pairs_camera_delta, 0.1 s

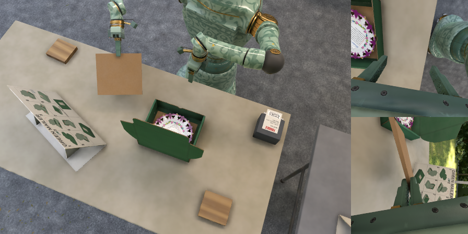R -275 -305 1419, 1 98 18, 1 18 -98, 6. L 95 -212 1392, -5 43 90, 49 -78 40, 92. Base. Camera 2140, 1 -41 -91

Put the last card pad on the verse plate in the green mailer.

R: position x=+0 y=-1 z=+0 rotation rx=-0.2 ry=+0.0 rz=+0.0 grip=-5 | L: position x=-1 y=-1 z=+0 rotation rx=-0.1 ry=+0.1 rz=+0.0 | base forward=-1 left=+15 turn_left=+5.4
